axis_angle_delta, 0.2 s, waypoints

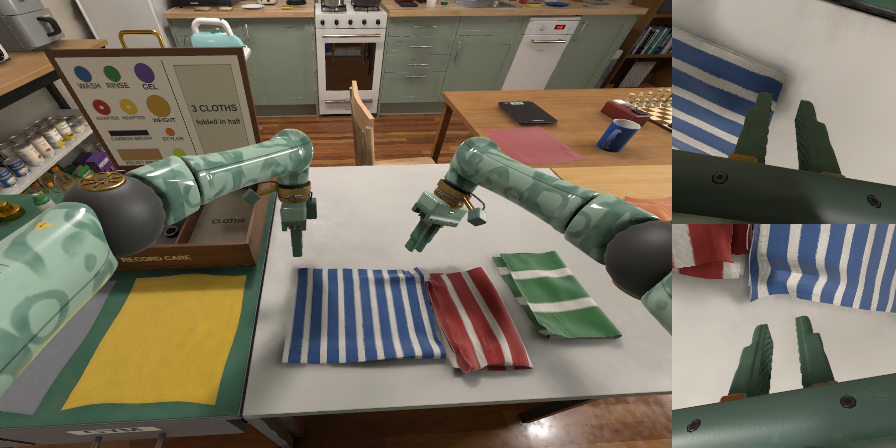R 573 -178 820, -28 42 -86, -35 80 50, 21. L 568 86 819, -30 1 -95, 95 8 -30, 21. Base. Head 0 46. Camera 182 0 1292, 70 0 -72, 0 -100 0

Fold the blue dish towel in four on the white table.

right position: -0.1 0.3 1.6; rotation: -0.12 -0.53 0.84 8.4; gripper: 2.5
left position: -0.6 -0.2 1.3; rotation: 0.22 -0.41 0.88 4.6; gripper: 2.4
base: 0.0 0.0 0.0
